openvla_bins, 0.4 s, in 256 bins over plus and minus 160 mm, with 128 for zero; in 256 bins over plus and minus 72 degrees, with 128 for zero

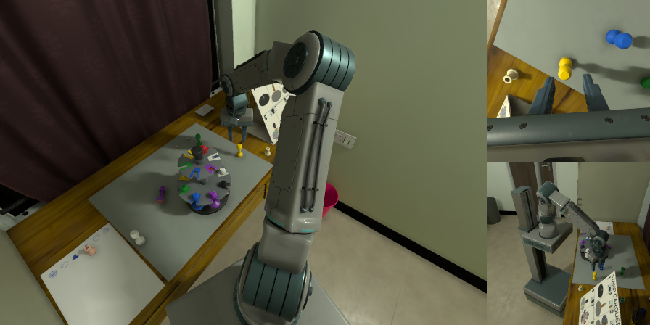R -24 -94 861, 0 67 74, -100 0 0, 38. Base. Camera 697, 0 -66 -75

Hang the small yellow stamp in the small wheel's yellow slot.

130 128 133 128 128 128 87 128 128 128
